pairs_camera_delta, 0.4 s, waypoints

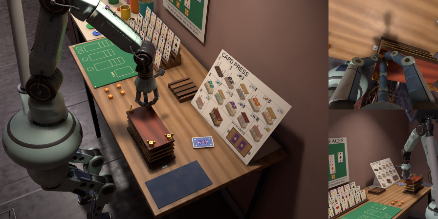R -74 -30 1356, -1 70 71, 23 69 -68, 11, tips 0 -13 146, 16 3 147, -10 6 143. Base. Camera 1079, 0 -71 -71

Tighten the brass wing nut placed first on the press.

position x=+2 y=+1 z=-1 rotation rx=-0.3 ry=+1.5 rz=+0.9 grip=-11 thumb thumb_x=+0 thumb_y=+8 thumb_z=-4 index index_x=-15 index_y=-2 index_z=-7 middle middle_x=+2 middle_y=-1 middle_z=-1 | base forward=+0 left=+0 turn_left=+0.0
